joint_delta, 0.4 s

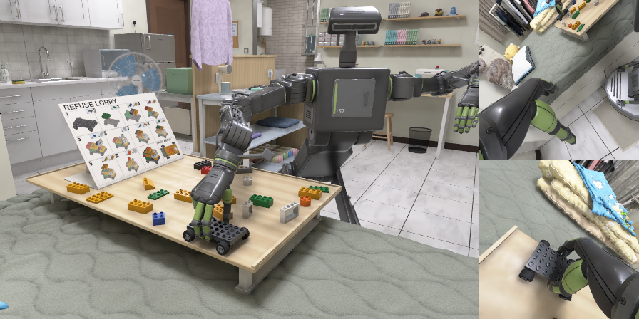R joints 76 53 -75 51 55 -60 47, 621 -553 143, 0 1 -100, 74 -68 0, 58, tips 15 12 124, 24 84 125, 7 85 125, -9 40 60, -21 40 54. L joints 94 120 -75 134 122 -74 -34, 230 360 280, -1 0 -100, -65 76 1, 96, tips 15 12 123, 21 -106 124, 4 -106 125, -13 -107 122, -28 -104 102. Torso joints 303. Base. Camera 1343 -589 529, -95 12 -29, 13 99 0

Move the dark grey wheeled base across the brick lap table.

R504503501505500494500485t503535492i499481498m499481496r500501498l500501498
